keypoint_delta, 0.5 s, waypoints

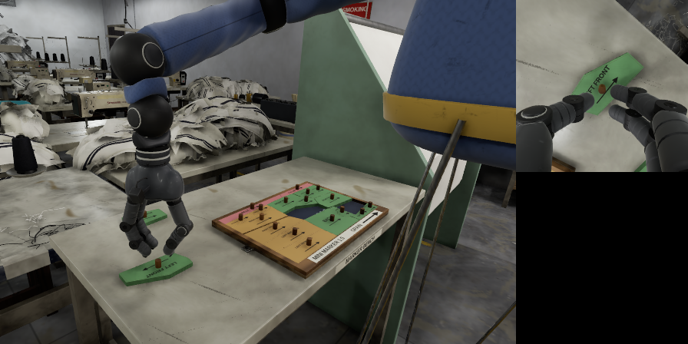R -184 368 568, 0 100 0, -99 0 17, 20, tips 0 -22 177, 15 20 178, -15 21 178. Base. Camera 427, 2 33 94, 100 -5 0

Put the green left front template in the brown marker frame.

R500524500491500501510500498t500506499i500496500m500496500 B500500500
